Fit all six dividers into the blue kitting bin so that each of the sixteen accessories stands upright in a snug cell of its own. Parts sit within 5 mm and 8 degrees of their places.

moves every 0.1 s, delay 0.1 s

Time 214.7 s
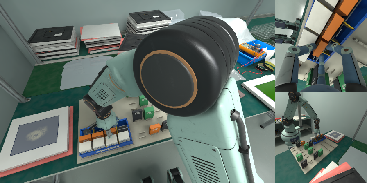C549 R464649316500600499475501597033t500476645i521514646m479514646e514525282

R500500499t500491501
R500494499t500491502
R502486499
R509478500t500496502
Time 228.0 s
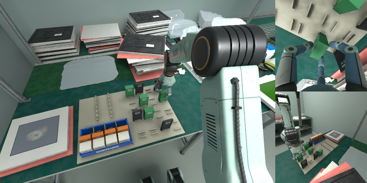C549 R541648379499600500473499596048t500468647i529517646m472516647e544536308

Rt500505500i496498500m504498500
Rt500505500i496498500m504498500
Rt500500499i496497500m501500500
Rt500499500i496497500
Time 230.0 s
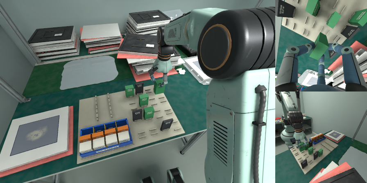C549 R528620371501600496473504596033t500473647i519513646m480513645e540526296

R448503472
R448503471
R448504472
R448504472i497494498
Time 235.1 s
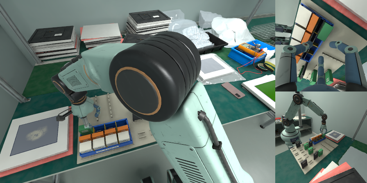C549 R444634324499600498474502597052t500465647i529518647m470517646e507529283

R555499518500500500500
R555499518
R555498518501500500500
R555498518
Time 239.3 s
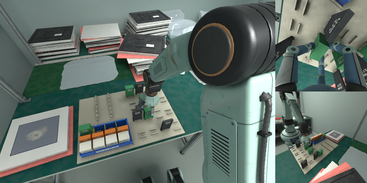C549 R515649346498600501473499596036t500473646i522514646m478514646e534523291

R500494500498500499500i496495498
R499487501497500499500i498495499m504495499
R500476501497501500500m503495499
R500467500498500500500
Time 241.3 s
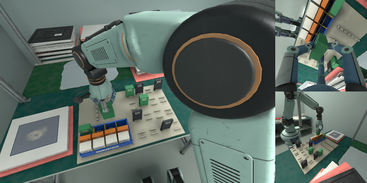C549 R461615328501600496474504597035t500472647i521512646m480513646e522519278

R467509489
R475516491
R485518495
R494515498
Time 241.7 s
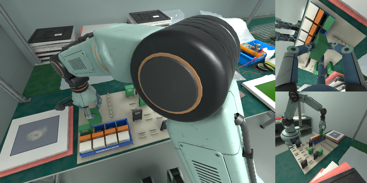C549 R447619324500600496474504597035t500472647i521512646m480512646e513524280

R499508500
hold
hold
hold
R501503500501500501500
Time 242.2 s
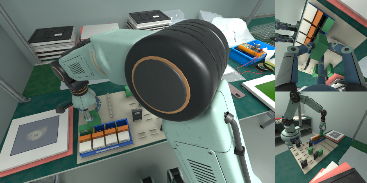C549 R446622324500600496474504597035t500472647i521512646m480512646e511525281

R502507500502500502500
R502511500502500502500
R501515500501501502500
R500521500
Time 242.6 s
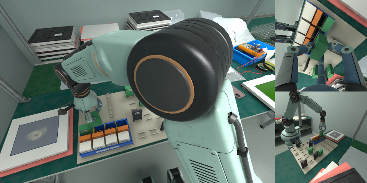C549 R447625324498600498474501597035t500472647i521512646m480512646e512525280

R500526500
R500525500
R500522500
R500519500
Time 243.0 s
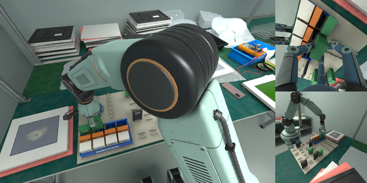C549 R447635324497600498475501597035t500472647i521512646m480512646e509528283

R501519500
R501519500
R500517500
R499513500
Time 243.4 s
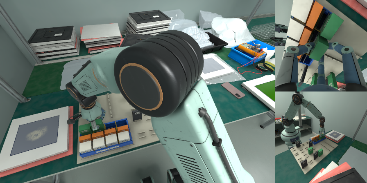C549 R447644324497600498475501597035t500472647i521512646m480512646e506531285

R500510500
R500505500
hold
R500500500
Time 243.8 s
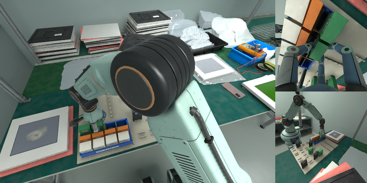C549 R447648324497600498475501597035t500472647i521512646m480512646e505533286

hold
Rt500507498i500497499m501496499
Rt500502500i500499500m500499500
Rt500499500i501500500m499501500
Rt500497500i503501500m497502500
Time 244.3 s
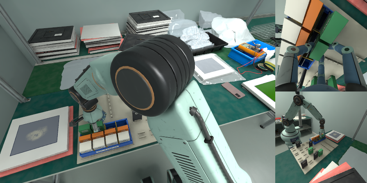C549 R447648324497600498475501597036t500471647i522513646m480513646e505533286

Rt500495499i505502500m495502500
Rt500494499i508504500m491504500
Rt500497500m493503501
Rt500499500i504503501
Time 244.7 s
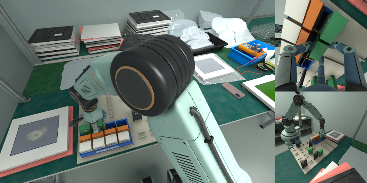C549 R447648324497600498475501597048t500465646i527515646m473516646e505533286

R500499500
R500494500
R501486500
R502475502
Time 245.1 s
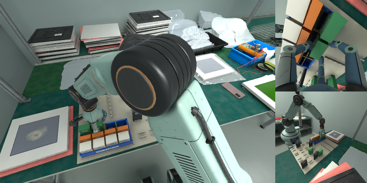C549 R447647324497600498475501597053t500465647i530517647m471517647e505532286

R506469504
R514474511
R523482518
R533490525500499499500
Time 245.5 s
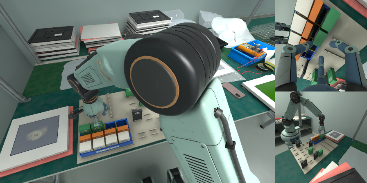C549 R451635327496600498475501597053t500465647i530517647m471517647e510527284

R540496530
R544499533
R547499536
R548498537501500499500
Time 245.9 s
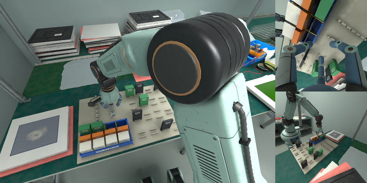C549 R469633340497600498474501597053t500465647i530517647m471517647e518525286

R549498538
R549499537
R547499535501499499500
R542499532
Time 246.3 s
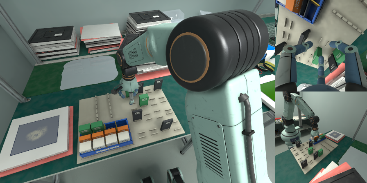C549 R491633356498600499474501597053t500465647i530517647m471517647e526526291

R538501529
R530508523
R522516517
R512517510
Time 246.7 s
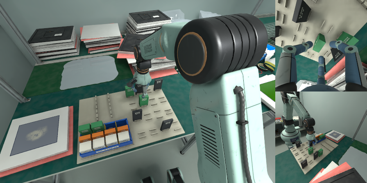C549 R506635368498600499473500596053t500465647i530517647m471517647e531528297

R505516504
R501509501
hold
hold
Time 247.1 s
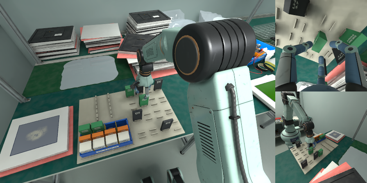C549 R508640370498600500473500596053t500465647i530517647m471517647e531531301

R500503499t500496500i504502500m495502500
R500508499501500500500
R500513500
R500515500m499501500
R500514500
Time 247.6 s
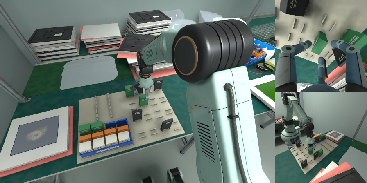C549 R508643370499600500473499596061t500462647i534519647m466519647e531532302

R500511500
R500507500
hold
hold
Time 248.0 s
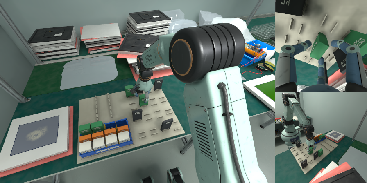C549 R508648370499600500473499596061t500461647i534519647m466520647e530534303

hold
Rt500505500i495497500m504497500
hold
Rt500505500i495497500m505497500
Rt500505500i495497500m505498500
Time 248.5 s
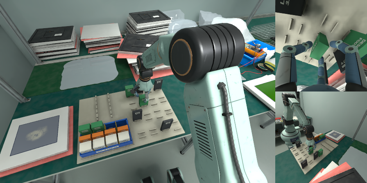C549 R508648370498600500473499596053t500466647i530517647m470517647e530534303

Rt500505500i495497500m505498500
Rt500505500i495497500m505497500
Rt500505500i495497500m504497500
Rt500502500i495497500m504497500
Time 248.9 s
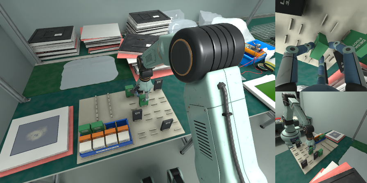C549 R508648370498600500473499596041t500471647i525514647m475515647e530534303

Rt500499500i500500499m505497500
hold
Rm505496499
Rt500503499i498498500m502498499
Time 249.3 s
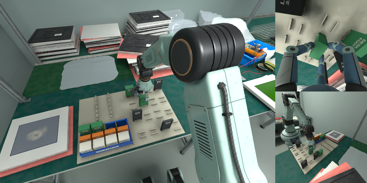C549 R508648370498600500473499596039t500470647i524514646m479513647e530534303

Rt500507498i493496498m505496497
Rt500509497i491494497m507495496
R500497500499500500500i493495497
R500491500497500499500i496496498m505494497
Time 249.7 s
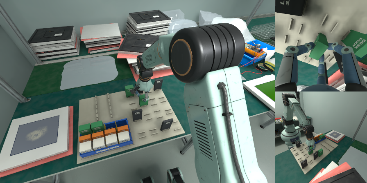C549 R508648370498600500473499596033t500472646i519512645m482512646e530534303

R500483501496500499500i495496498m506495498
R499476501
R497474497499500500500
R492478491
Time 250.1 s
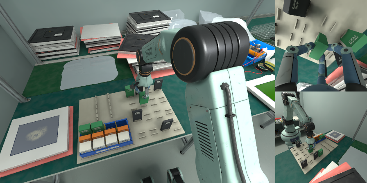C549 R508640370499600496473503596030t500472646i517512645m484512645e531533302

R483483486
R476488479
R468489472i498496499m503494498
R462488465
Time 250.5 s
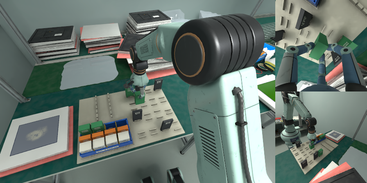C549 R500633362499600496473504596030t500472646i517512645m484512645e530528296

R458487462
R457486461499500500500
R458487461
R458487462
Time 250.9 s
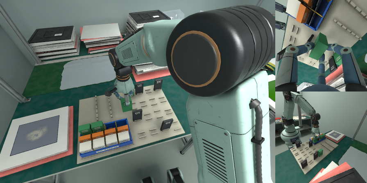C549 R482627346500600496473504596030t500472646i517512645m484512645e525523287

R460488464
R465489469
R473492476499501500500
R482495484
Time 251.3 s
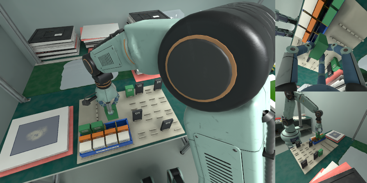C549 R465622331500600496473504596030t500472646i517512645m484512645e521521281

R491497491500500500500i498495499m502493498
hold
hold
Ri497496498m504496498
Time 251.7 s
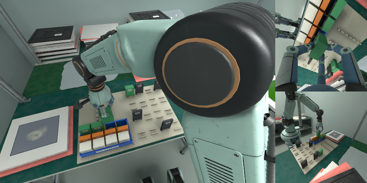C549 R461621327500600496474504596030t500471646i517512645m484511645e520521279

hold
R500502500
R500506500
R500509500500500501500
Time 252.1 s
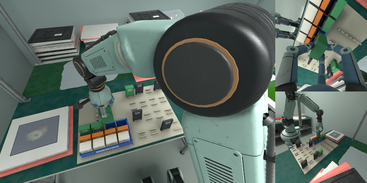C549 R461622328500600496474504596030t500471646i517512645m484512645e520521279

R500511501
R500511501
R499511500
R499511500
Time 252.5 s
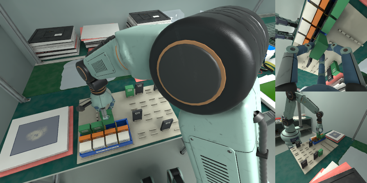C549 R461627328499600496474504596030t500471646i517512645m484512645e519522281

R500511500500500501500
R501512501
R500511501
R499511500
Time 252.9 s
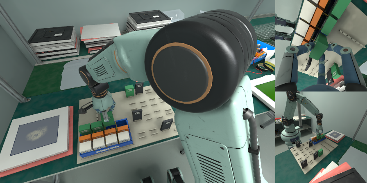C549 R461632328498600496474504596030t500471646i517512645m484512645e517523282

R500512500500499501500
R500515500
R500518500
R500520500
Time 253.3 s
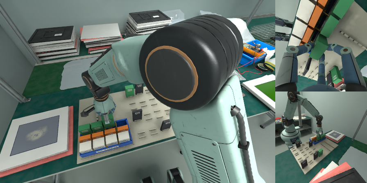C549 R461638328497600495473504596030t500471646i517512645m484512645e515525284

R500521500
R500518500
R500514500
R500509500
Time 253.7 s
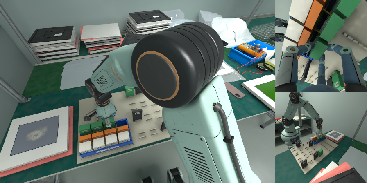C549 R461646328497600495473504596030t500471646i517512645m484512645e513528287

hold
hold
Rt500506498i498498499m502496498
Rt500502500i499499500m501498500
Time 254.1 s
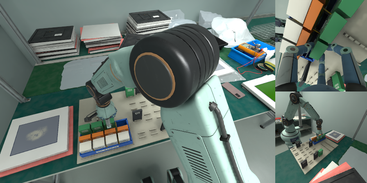C549 R461648328497600496473504596030t500471646i517512645m485512645e512529288

Rt500499500i501500500m499501500
Rt500497500i503501500m497502500
Rt500495500i505502500m495502500
Rt500492500i511505501m487505501
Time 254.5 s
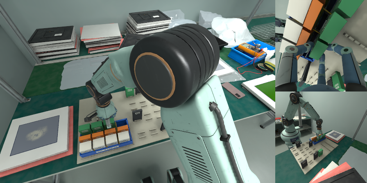C549 R461648328497600496473504596034t500469647i518513645m483514645e512529288

Rt500496500m489504501
Rt500500499i507503501
R500499500t500502500i504501501
R500493500m498500500
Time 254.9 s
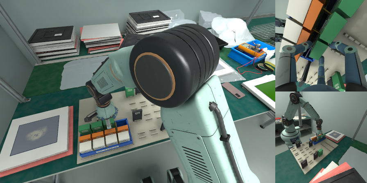C549 R461648328497600496473504596052t500464646i528517646m472518646e512529288

R500486501
R501476503
R503470508
R507474519
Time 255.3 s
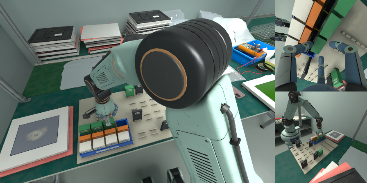C549 R461640329497600496473503596052t500465647i529517647m470517646e514527286

R511484530
R515493541501500500500
R519497549
R522499554501500499500
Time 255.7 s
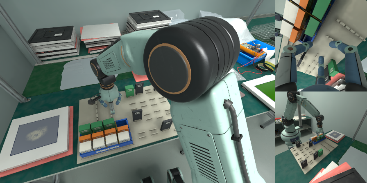C549 R467634344497600496473503596053t500465647i529517647m470517646e517527288

R522499555502500499500
R522498556
R522498557502500500500
R521499552
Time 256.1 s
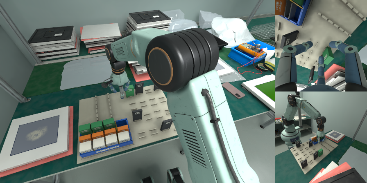C549 R477632368498600498473502596053t500465647i529517647m470517646e518535299

R518501546502501499500
R514508536
R511516527
R506518516
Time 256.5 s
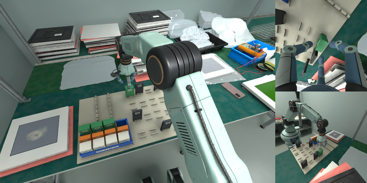C549 R484634386499600499474501596053t500465647i529517647m470517646e519547310

R502516507
R500509501
R500503500501500500500
hold
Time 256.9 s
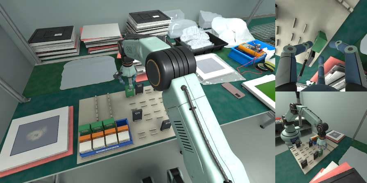C549 R486640389499600499474500596053t500465647i529517647m470517646e519552314

hold
R499504499t500496500i504502500m496502500
R500509499
R500514500
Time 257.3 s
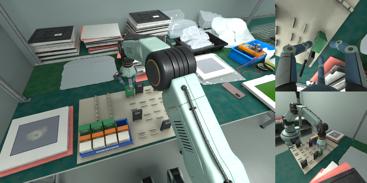C549 R485641389499600500474500596056t500463647i531518647m469518646e519552314

R500517500i502501500
R500516500
R500513500
R500508500
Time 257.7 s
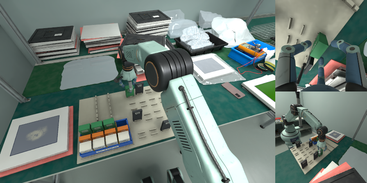C549 R485648389499600500474500596061t500461647i534519647m467519646e519554315

hold
hold
Rt500505500i495497500m504498500
hold
Rt500505500m504498500
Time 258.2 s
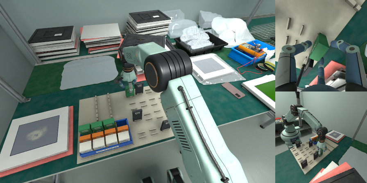C549 R485649389499600500474500596057t500464647i532518647m468519646e518555316

Rt500505500i495497500m504498500
Rt500505500i495497500m504498500
Rt500505500m504498500
Rt500505500i495497500m504498500
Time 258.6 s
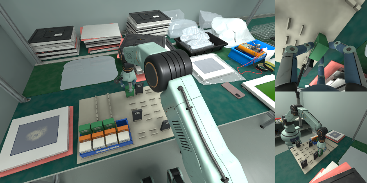C549 R485649389499600500474500596045t500470647i526515647m473516646e518555315

Rt500505500i495497500m503498500
Rt500500499i499500500m504497501
Rt500500499m504497500
Rm504497500
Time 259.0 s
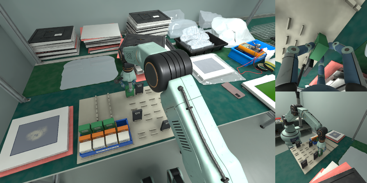C549 R485649389499600500474500596040t500472647i523514647m476515647e518555315

Rm505496500
Rm505496500
Ri497498499m503498499
Rt500506498i493495497m506496496
